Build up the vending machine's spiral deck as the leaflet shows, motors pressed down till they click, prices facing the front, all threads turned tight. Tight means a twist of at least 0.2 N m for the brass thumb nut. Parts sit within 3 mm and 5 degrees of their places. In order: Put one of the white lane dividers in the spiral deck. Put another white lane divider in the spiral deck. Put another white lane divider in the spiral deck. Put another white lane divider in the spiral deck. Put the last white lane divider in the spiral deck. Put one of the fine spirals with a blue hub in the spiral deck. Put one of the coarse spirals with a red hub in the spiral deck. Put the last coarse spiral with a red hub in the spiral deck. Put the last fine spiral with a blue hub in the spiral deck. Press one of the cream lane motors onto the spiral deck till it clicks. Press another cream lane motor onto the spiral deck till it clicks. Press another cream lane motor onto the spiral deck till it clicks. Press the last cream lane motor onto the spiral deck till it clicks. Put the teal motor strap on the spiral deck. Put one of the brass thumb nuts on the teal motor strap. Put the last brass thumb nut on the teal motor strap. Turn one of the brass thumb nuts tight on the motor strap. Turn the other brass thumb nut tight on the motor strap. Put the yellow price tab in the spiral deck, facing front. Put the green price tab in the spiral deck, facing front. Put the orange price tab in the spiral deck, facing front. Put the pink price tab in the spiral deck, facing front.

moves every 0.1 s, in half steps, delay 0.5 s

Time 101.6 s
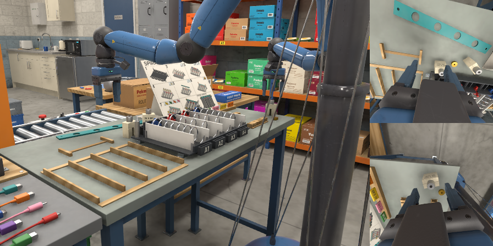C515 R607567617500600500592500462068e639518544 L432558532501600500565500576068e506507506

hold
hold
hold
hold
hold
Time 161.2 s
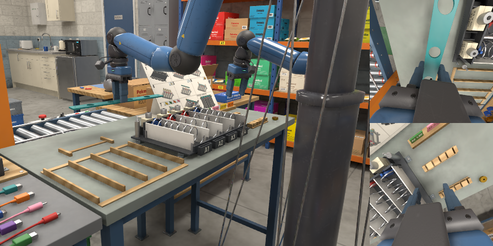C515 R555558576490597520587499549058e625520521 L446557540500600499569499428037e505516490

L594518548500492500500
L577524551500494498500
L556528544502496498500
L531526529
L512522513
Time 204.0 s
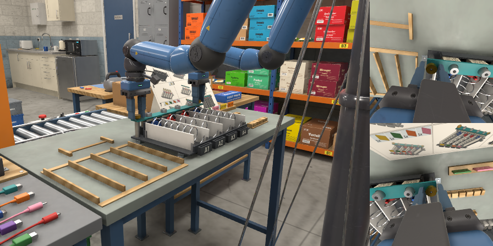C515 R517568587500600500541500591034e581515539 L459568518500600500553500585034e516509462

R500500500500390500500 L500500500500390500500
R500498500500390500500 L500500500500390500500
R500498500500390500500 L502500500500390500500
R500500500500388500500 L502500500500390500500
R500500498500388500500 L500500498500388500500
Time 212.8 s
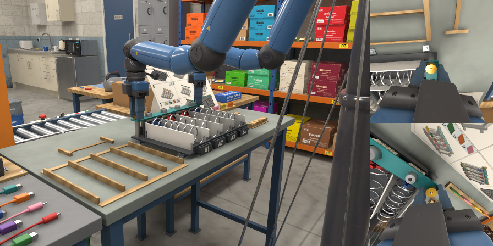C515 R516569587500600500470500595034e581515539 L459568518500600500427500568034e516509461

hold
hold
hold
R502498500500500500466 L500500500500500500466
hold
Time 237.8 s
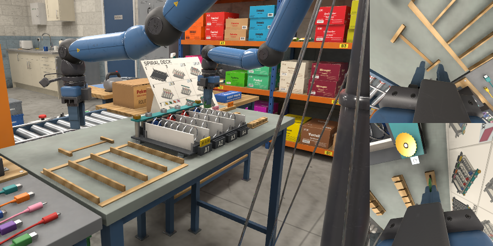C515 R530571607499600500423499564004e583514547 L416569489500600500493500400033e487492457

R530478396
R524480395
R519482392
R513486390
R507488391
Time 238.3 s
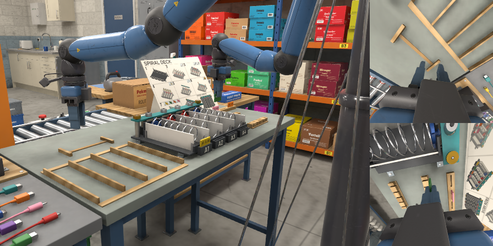C515 R540561584499600501423499564004e597520530 L417568489500600500493500400033e487492457

R501492390
R493494388
R487498389
R482502392
R475506393
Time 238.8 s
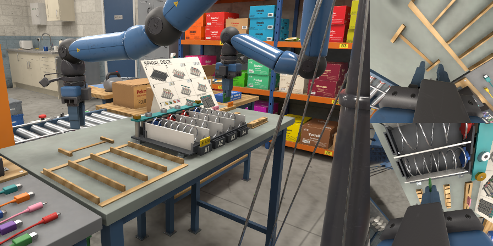C515 R544556555499600501423499564004e612520517 L416568489500600500493500400033e487492457

R467514395
R460522398
R460532408
R463546425
R474556450498500500500
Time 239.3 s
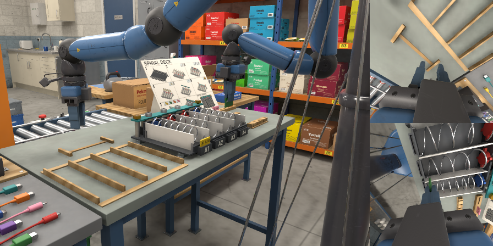C515 R541555526500600501423499564004e617520520 L417568489500600500493500400033e487492457

R486562477
R497556493
R500538500
R500520500
R500508500
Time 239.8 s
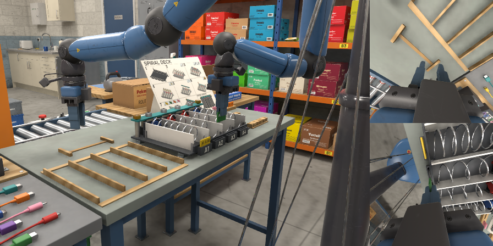C515 R531565504500600501423500564004e608521521 L416569489500600500493500400033e487492457

hold
hold
hold
hold
hold
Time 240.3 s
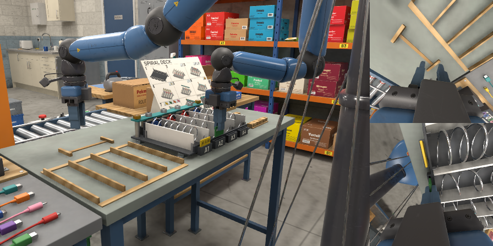C515 R531575504500600500423500564004e609521521 L417568489500600500493500400033e487492457

hold
R500508498
R500516498
R500520500
R500520500
R502518500
R502514500
R500508500
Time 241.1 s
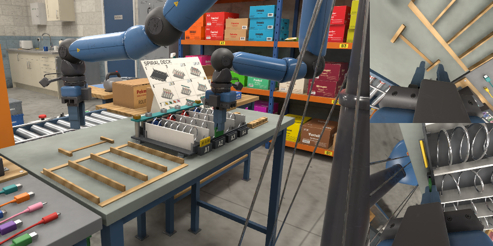C515 R531576503500600500423500564004e609521521 L416568489500600500493500400033e487492457

hold
hold
R500502500500500500516
hold
hold
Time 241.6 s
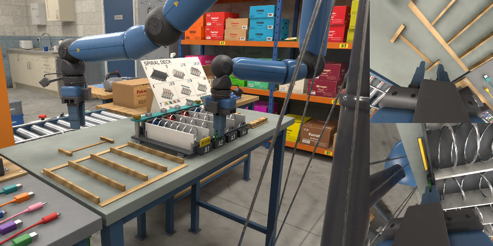C515 R531581503500600500423500564004e609521521 L416569489500600500493500400033e487492457

hold
hold
hold
R500488500
R500470500
R500450500
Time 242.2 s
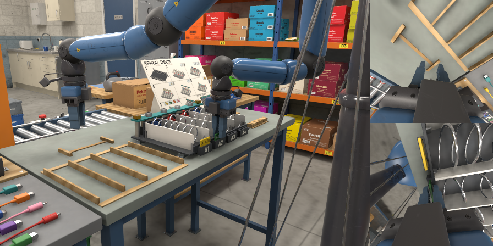C515 R531581503500600500423500564020e609521521 L416569489500600500493500400033e487492457

R500430500
R502426509
R507436524
R512452550
R518468579
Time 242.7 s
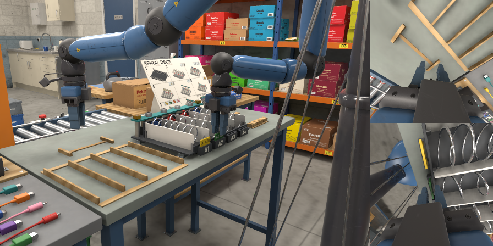C515 R531575503500600500423500564020e609521521 L416569489500600500493500400033e487492457

R523480597
R523488603
R523496605
R521502605
R521504603
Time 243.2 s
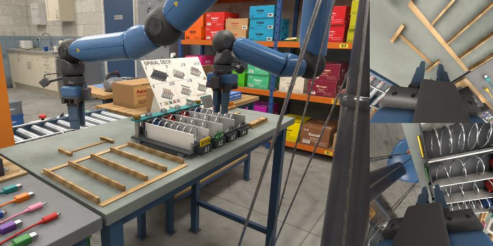C515 R533559514500600500423500564020e610521521 L416569489500600500493500400033e487492457

R523506605
R523508605
R523510607
R523512607
R523512605
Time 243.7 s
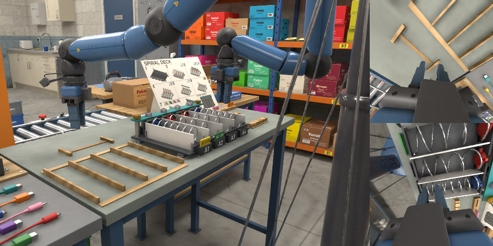C515 R539558542500600499423500564020e613520518 L416568489500600500493500400033e487492457

R523514605
R521514605
R521514605
R521516605
R523518607
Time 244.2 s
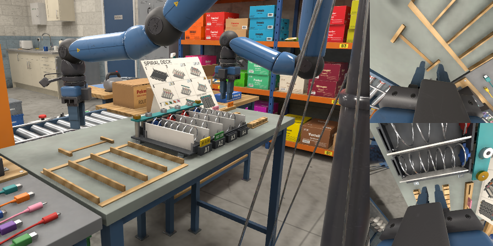C515 R546561570500600499423500564020e605521521 L416568489500600500493500400033e487492457

R523518605
R521518605
R521518605
R523518605
R523520603
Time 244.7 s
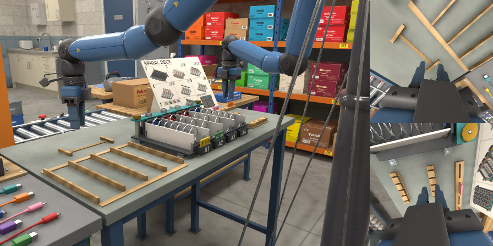C515 R552565599500600499423500564020e597519534 L416569489500600500493500400033e487492457

R521522603
R520522600
R518522592
R517520577
R512518551
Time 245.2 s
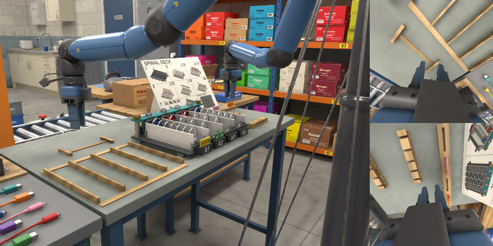C515 R558570627500600499423500564020e591513554 L416569489500600500493500400033e487492457

R505514526
R500510508
R500504502
hold
hold
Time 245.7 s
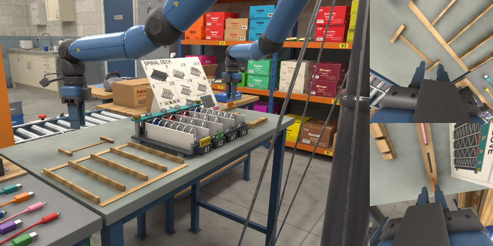C515 R563576649500600499423500564020e588500575 L416569489500600500493500400033e487492457

hold
hold
hold
hold
R500508498
R500518498
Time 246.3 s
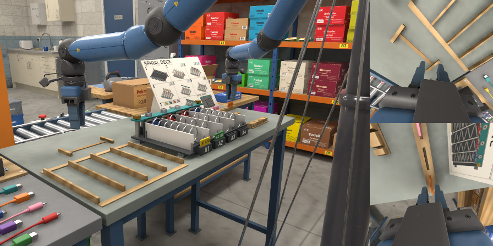C515 R563578650500600500423500564020e587499576 L416569489500600500493500400033e487492457

R500522500
R500524500
R500520500
R500512500
hold
R500500500
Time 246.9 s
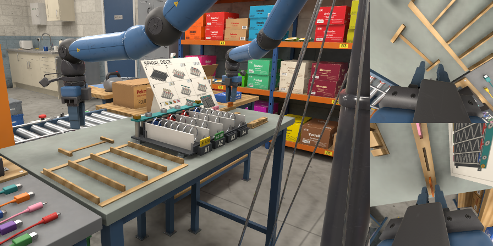C515 R563581650500600500423500564020e587498577 L416568489500600500493500400033e487492457

hold
hold
hold
R500500500500500498480
hold
hold
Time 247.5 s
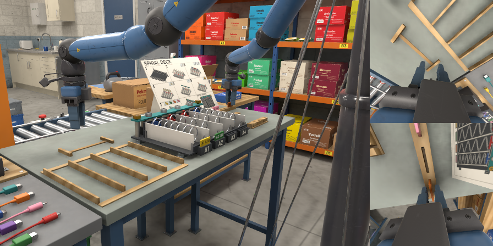C515 R562584650500600500423500564020e586497579 L416569489500600500493500400033e487492457

hold
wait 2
R500488500
R500470500
R501452496
R502442492
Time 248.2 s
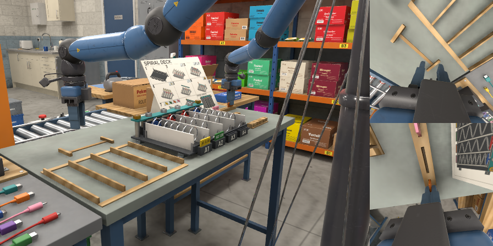C515 R562584650501600500423500564004e586496579 L416569489500600500493500400033e487492457

R503442476
R504448450
R506458424
R506464405
R504470395
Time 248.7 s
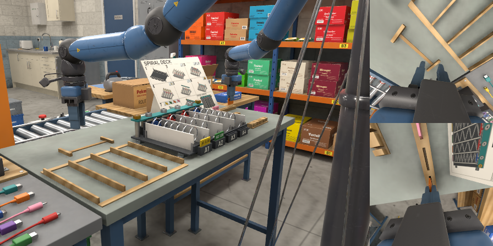C515 R562575649501600500423500564004e587501575 L416569489500600500493500400033e487492457

R502474392
R498478391
R496482393
R494484392
R492486392
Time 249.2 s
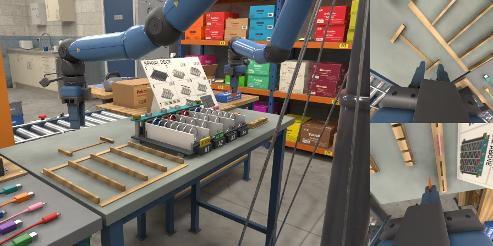C515 R564563629500600501423500564004e593513554 L416569489500600499493500400033e487492457

R490488392
R490490392
R488490393
R484492392
R482496392
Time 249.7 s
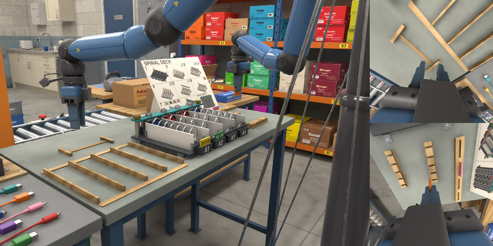C515 R562558600501600501423500564004e600520532 L416569489500600499493500400033e487492457

R480498392
R477500393
R475502395
R473506394
R471510394
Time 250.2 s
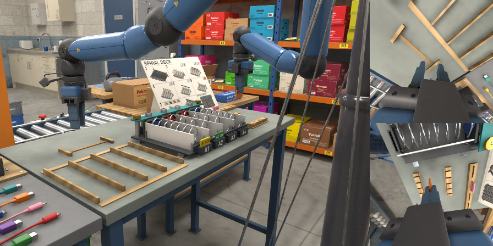C515 R558555570501600501423500564004e611520515 L416569489500600500493500400033e487492457

R469514395
R466520399
R468534409
R473546425
R480556449
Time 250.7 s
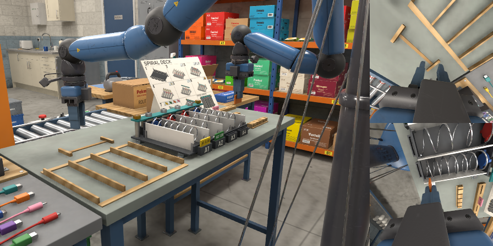C515 R552556541501600501423500564004e623519514 L417568489500600500493500400033e487492457

R489562475
R495554493500500502500
R500538500
R502520500
hold
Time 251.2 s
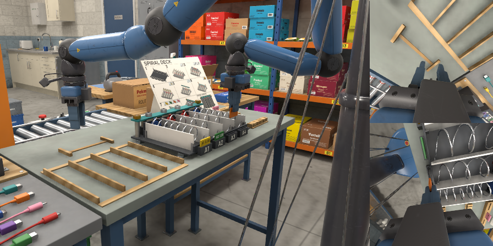C515 R544566520501600501423501564004e623519521 L416569489500600500493500400033e487492457

hold
hold
hold
R500500500
hold
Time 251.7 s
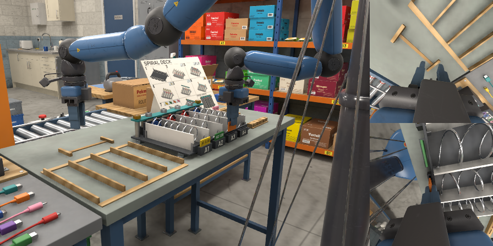C515 R544575519500600500423500564004e624519521 L417568489500600500493500400033e487492457

hold
R498508500
R498518500
R500520500
R500520500
R500518500
R500514500
R500508500
hold
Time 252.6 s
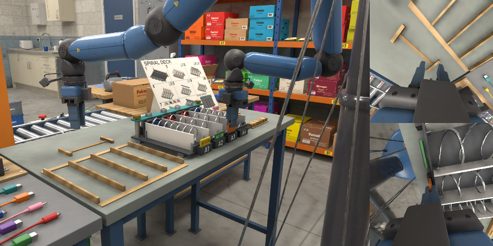C515 R544577519500600500423500564004e624519521 L416568489500600500493500400033e487492457

hold
R500500500500500500516
hold
hold
hold
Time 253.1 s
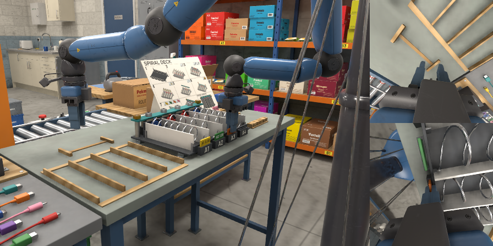C515 R544581519500600500423500564004e623519521 L417568489500600500493500400033e487492457

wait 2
R502490500
R502470500
R500448500
R500428498
R500424508
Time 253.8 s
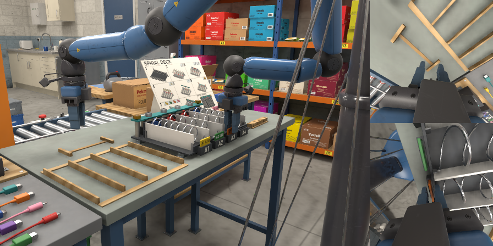C515 R544581519500600500423500564020e623519521 L416569489500600500493500400033e487492457

R499432526
R497450554
R497468581
R498484600
R496496607
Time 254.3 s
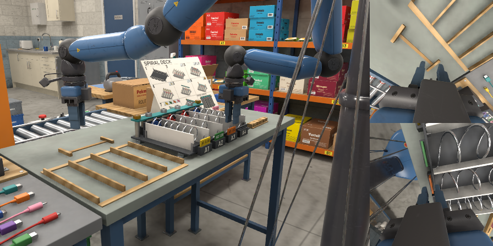C515 R544568519500600500423500564020e623519521 L416569489500600500493500400033e487492457

R496504607
R496508607
R496514607
R496516607
R496518607
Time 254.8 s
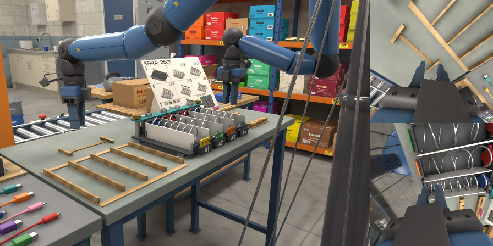C515 R543558539500600500423500564020e616520517 L416568489500600500493500400033e487492457

R496522607
R496524607
R496524605
R496526605
R494528605
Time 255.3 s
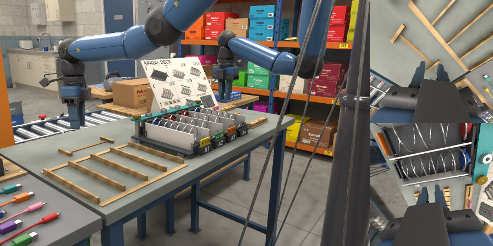C515 R542561568500600500423500564020e603521523 L416569489500600500493500400033e487492457

R495528603
R497530604
R497530593
R497528575
R498524551
